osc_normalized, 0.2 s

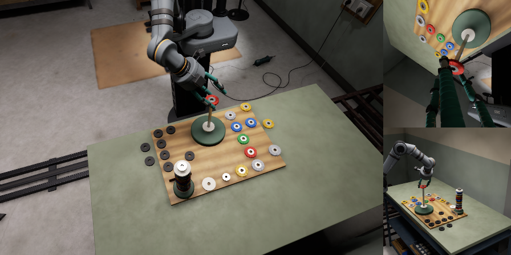R 494 -92 269, 12 61 -78, -14 -77 -62, 67. Base. Camera 1012 -372 914, -53 19 -83, 33 94 0

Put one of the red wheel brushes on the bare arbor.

[0.001, 0.001, -0.034, 0.000, 0.000, 0.000, 0.00, 0.000, 0.000, 0.000]
